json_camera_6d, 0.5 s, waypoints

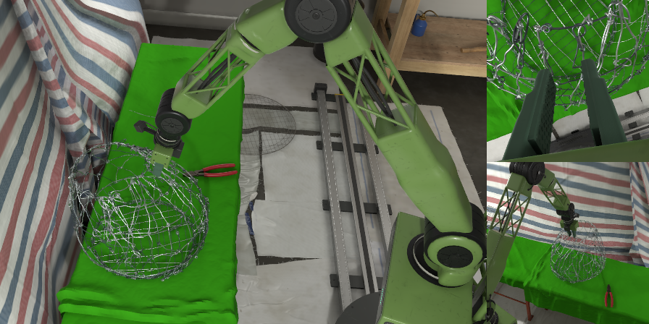R -235 21 1500, -30 59 75, 17 -75 64, 26. Camera 1408, 8 -71 -70
{"arm": {"position": [-0.235, 0.021, 1.500], "rotation": [-0.941, -0.317, -0.122, 0.168, -0.746, 0.645], "gripper": 0.026}}

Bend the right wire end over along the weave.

{"arm": {"position": [-0.243, -0.017, 1.502], "rotation": [-0.940, -0.052, -0.337, -0.155, -0.816, 0.557], "gripper": 0.000}}
